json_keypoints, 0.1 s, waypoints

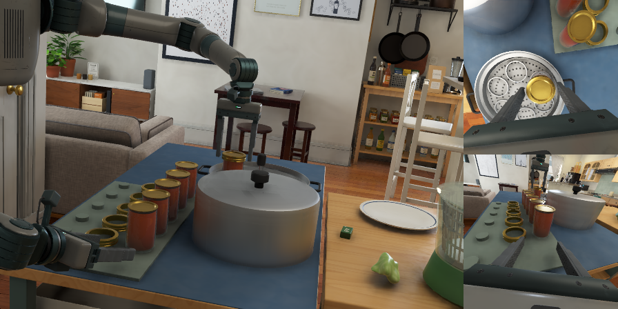R 652 -88 41, -5 94 -34, 100 5 -1, 86. L 554 512 122, 0 0 -100, -92 -40 0, 86. Base. Camera 1390 -833 535, -51 82 -25, 83 55 10
{"right": {"points": [658.3, -200.5, 82.5, 599.5, -90.8, 41.5, 704.9, -85.3, 41.0]}, "left": {"points": [554.4, 512.6, 241.7, 505.5, 491.2, 121.8, 603.1, 533.3, 121.7]}, "base": [0.0, 0.0, 0.000]}

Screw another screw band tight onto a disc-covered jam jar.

{"right": {"points": [658.9, -200.7, 82.5, 599.5, -91.6, 40.5, 704.8, -85.2, 40.7]}, "left": {"points": [553.4, 507.6, 254.3, 504.8, 486.6, 134.2, 602.6, 528.3, 134.4]}, "base": [-0.3, 0.1, 0.000]}
